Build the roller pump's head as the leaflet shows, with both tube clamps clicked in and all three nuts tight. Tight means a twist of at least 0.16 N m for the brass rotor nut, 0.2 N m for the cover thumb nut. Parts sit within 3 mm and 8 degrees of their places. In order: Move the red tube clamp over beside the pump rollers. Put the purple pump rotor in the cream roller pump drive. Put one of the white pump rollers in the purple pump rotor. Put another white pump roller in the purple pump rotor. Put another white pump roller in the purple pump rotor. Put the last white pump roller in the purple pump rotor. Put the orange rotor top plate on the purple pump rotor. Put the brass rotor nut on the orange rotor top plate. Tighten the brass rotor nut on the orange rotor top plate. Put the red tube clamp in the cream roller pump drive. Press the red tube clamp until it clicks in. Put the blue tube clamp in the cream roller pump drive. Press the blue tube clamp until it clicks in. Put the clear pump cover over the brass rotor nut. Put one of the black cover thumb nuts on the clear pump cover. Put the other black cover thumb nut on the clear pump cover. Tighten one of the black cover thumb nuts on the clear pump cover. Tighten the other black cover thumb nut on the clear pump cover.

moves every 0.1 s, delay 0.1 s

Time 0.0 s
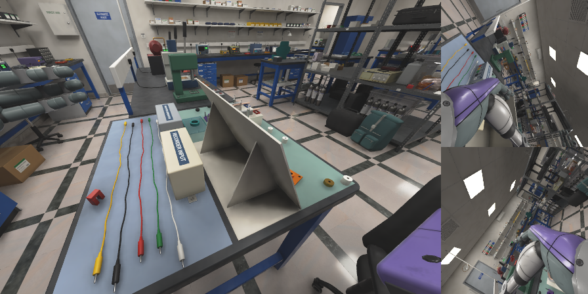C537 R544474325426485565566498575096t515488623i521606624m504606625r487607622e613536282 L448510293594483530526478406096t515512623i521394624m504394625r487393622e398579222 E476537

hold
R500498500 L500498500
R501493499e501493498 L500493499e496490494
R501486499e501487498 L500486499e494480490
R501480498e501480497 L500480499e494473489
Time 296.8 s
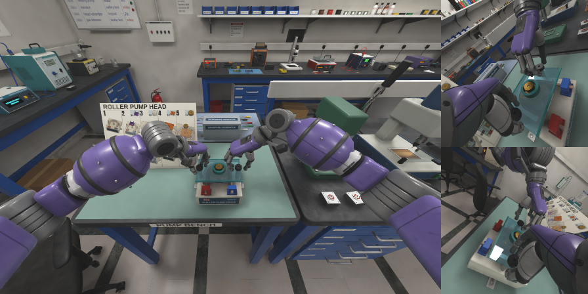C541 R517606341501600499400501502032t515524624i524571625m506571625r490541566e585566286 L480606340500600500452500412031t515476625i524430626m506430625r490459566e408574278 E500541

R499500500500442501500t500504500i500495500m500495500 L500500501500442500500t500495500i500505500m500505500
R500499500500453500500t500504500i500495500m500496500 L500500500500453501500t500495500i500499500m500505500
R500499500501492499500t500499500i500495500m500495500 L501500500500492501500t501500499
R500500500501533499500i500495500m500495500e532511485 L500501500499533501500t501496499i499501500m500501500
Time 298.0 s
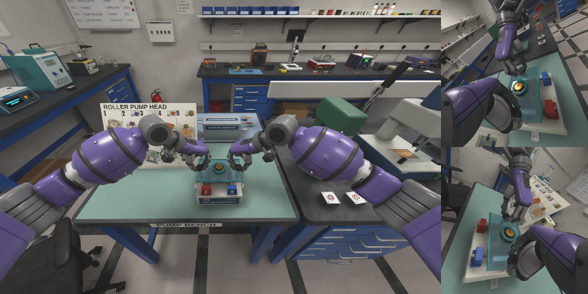C541 R517606341501600499426501568017t515531624i524562625m505564626r490540562e591572278 L480606340499600500406499466017t515469624i524438625m507436625r490460561e409568283 E500541

R501500501500558500500r500500497 L501500501499557500500
R501500501500557499500t501510497i498494498m500494497r500500498 L501500501500557500500t500488497i499504499m499506498r500500498
R501500501500558499500t500503499i500498500m500498499r500500501 L501500500500558500500t500496499i500501500m500502499r500499500
R501500501500550499500t499500500i500500501m500501500r500500502 L502500500499551500500t500501500i500499500m500499500r500500501
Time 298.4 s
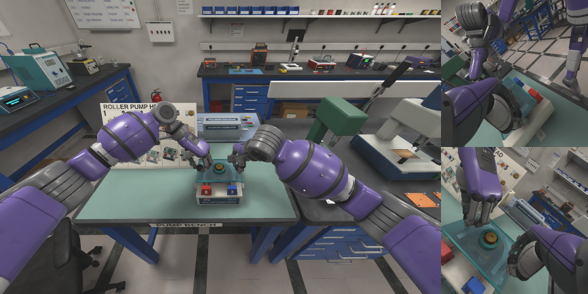C541 R517606341500600499500501600017t516531624i524563625m505564625r490540559e578580281 L480606341500600501411499546018t515470624i524438625m506436625r490460558e426562294 E500541

R501500500500511499500t500499500i500501500m500502500 L502500500499512501500t500501500i500499500m500498500
R501500500500470500500t500499500i500502500m500503500 L502500500500471501500t499501500i500498500m500498500e474509487
R501500499500448500500t500498499i500503499m500503500 L500501499500448500500t499501500i500497500m500497500
R501499499501442501500t499495500i500507500m500505500r500500501e542480489 L500500499500442500500t499505499i500494500m500495500r500500501
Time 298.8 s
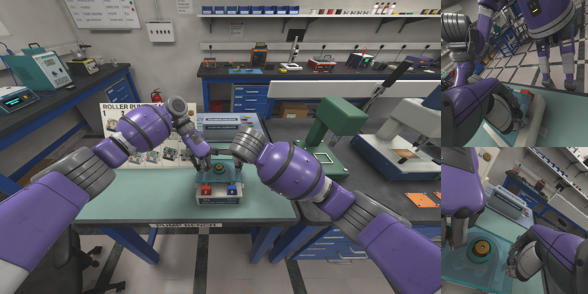C541 R517606341500600499511501599021t516529624i524564625m505566625r490540561e577580281 L480606341499600501417499555022t516472625i524436625m506435625r490460559e426562295 E500541

R500499500500442501500t499494500i500507500r500500503 L500500500500442500500r500500504
R501500500500443501500t500496500i499504500m501502500r500500504 L500499500500443499500t500504500r500500505
R500499500500444502500r500500504 L500500499500444498500t500501500
R500499500500444502500 L500500499501446499500r500500503
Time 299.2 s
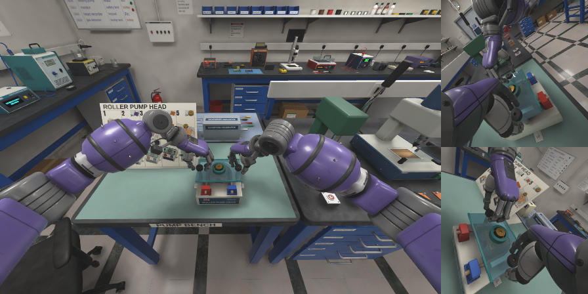C541 R517606340502600499435502576032t515523624i524571625m506571625r490540563e591572279 L480606340498600500403498476032t515477624i524430625m506430625r490460563e409567283 E500541

R500499501500444502500 L500500500501445499500
R500499501500442502500t500501501i500499500m500498500r500500501 L501500501500443499500t500498500i500502500m500502500
R500500501500443501500t500503501i500496500m500495500 L500500501500443499500t500496500i500504500m500505500
R499500501500442501500t500504500m500495500 L500500501500441500500t500496500i500504500
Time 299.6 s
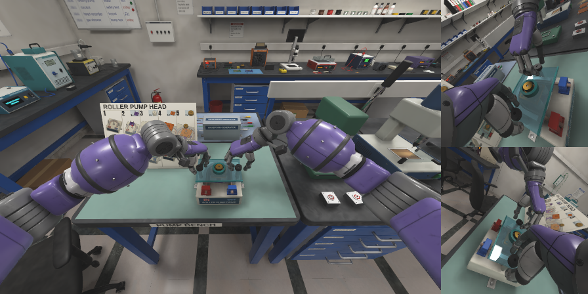C541 R517606340501600499400501506032t515523624i523571625m506570625r490540566e586567285 L480606340500600500448500415032t515477624i524430625m506430625r490460566e407572278 E500541

R499499501500443501500t500505500i500496500m500495500 L500500501500442500500t500496500i500504500m500505500
R499499500500445500500t500505500i500496500m500495500 L501500500500445500500t500497500i500504500m500505500e546513516
R500499500500462500500i500496500m500499500 L500500499500462501500t500497500i500504500m500505500
Rt500499500i500496500m500501500 L500500499500484502500t500497500i500505500m500500499
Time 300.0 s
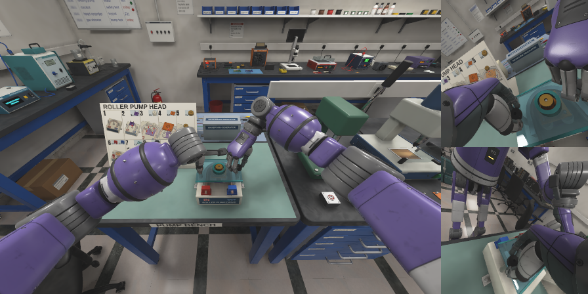C541 R517606341499600499428499431022t515528625i524566625m506564625r490540566e566560297 L480606340501600500527500404022t515472624i524436625m507435626r490460566e422580283 E500541

R500500500501497499500i500496500 Lt500501500i500502500m500500499
R500500500i500496500 Lt501495499i499502499m500504498
R500500500500503499500i500497500 L500501500499503500500t501491498i498504498m499508498r500500497
R500501500500521499500t499506499i500499499m500497499r500500499 L500501500499521500500t501488497i498506498m499509498
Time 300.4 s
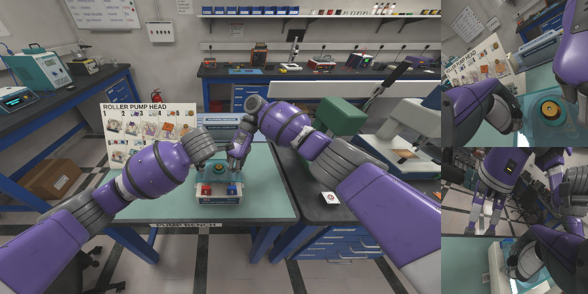C541 R517606341500600499437499422022t516526625i524562626m506565626r490540566e562558299 L480606341500600501540501408020t515471624i524437625m507436625r490460566e426580284 E500541

R500501500501542500500t500509498i499498499m500496499r500500497 L499501499499542500500t501491497m500506498r500500497
R501501500501554500500t500510498i499497499e552520474 L499500498500554500500t500490497r500500497e454483485
R501500500500557500500t501509498i499496499m500496499r500500497 L500501499500557500500t499489497m500506498
R500500500500558500500t502510497i499494498m500494497r500500497 L500501499500558500500t499488497i499507498m500508497r500500497
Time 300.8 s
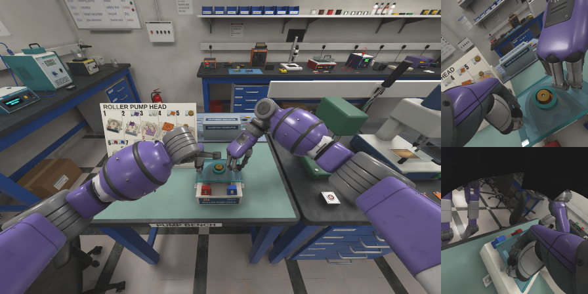C541 R517606341501600500408501461019t515529624i524562625m506564625r490540564e575564292 L480606341499600500492500400018t516470624i524437625m506437625r490460562e414576280 E500541

R501500500500558501500t502511497i499493498m499493497 L499500499499558500500t499487496i499508498r500499497
R501500500500556501500t502512497m499493497r500500497 L499501499499557499500
R501500500500556500500t502514496i499492497m499492497r500500497 L499501500499556499500r500499497
R501500500500556500500 L499501500500556500500
